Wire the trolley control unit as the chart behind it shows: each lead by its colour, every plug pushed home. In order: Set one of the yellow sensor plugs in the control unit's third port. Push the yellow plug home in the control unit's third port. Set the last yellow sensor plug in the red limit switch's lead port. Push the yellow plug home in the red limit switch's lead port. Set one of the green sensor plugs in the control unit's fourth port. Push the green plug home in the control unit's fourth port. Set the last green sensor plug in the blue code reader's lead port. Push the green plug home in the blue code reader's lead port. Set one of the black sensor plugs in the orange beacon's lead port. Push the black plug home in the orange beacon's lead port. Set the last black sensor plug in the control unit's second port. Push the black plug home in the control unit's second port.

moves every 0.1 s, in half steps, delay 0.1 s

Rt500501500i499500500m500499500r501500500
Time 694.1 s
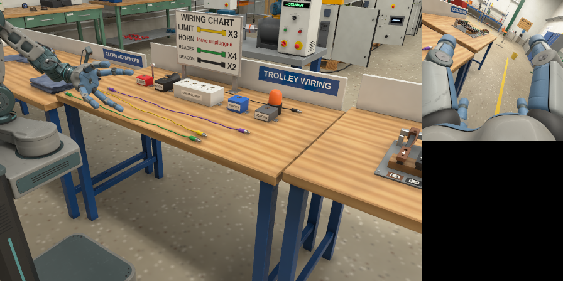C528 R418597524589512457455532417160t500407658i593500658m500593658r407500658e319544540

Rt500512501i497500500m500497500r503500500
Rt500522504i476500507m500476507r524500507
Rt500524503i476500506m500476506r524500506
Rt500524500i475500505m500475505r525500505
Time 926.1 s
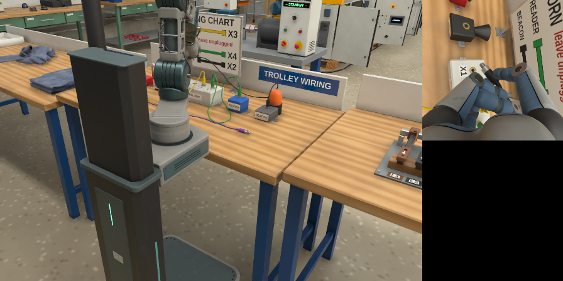C528 R473609670498569573598487516000t500522627i514500656m500482595r485500657e465529560

R501508493492504428500
R503510494484506429500
R504514496475508432500
R503520497468510436500
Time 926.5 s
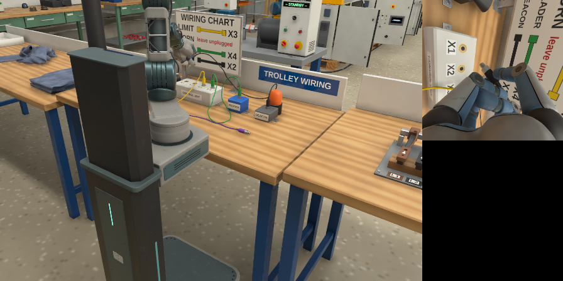C528 R476610668534563570578440516000t500522627i514500656m500482595r485500657e452529564

R503532497469510448500
R504550498476508464500
R503558500483504480500
R504550501492502490500
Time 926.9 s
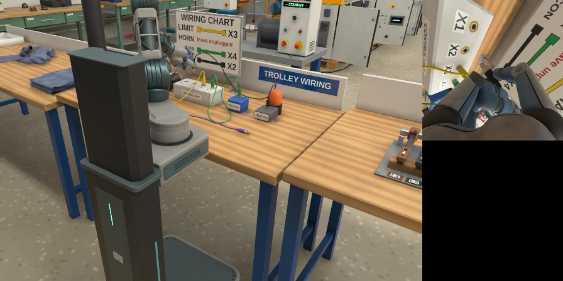C528 R478617666561557555552419527000t500522627i514500656m500482595r485500657e439535579

R501532501
R500516500
R499504499
hold
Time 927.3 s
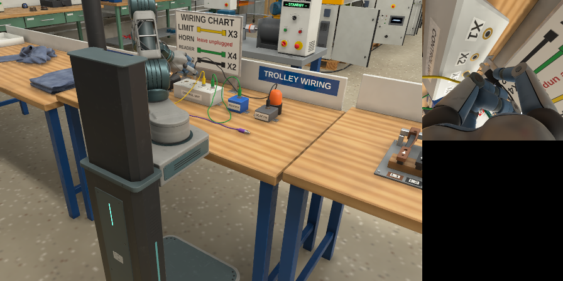C528 R478624667564556553549418529000t500522627i514500656m500482595r485500657e437539585

hold
hold
R501508499499498499500
R501516499500494497500
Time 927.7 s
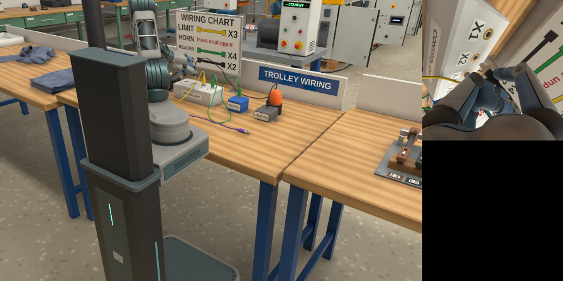C528 R478624667563557553549418529000t500522627i514500656m500482595r485500657e437539585

R501520499500492497500
R500518497
R500514497500498500500
R500512500
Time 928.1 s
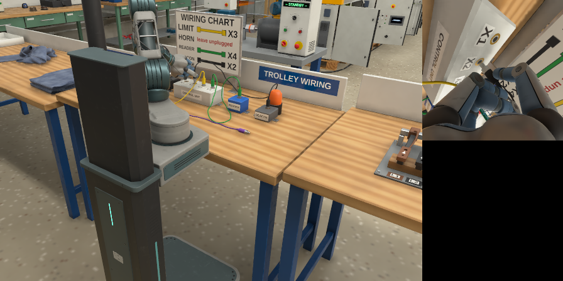C528 R478628666562556555546417531000t500522627i514500656m500482595r485500657e436540587

R501510501
R500506500
R500504500
hold
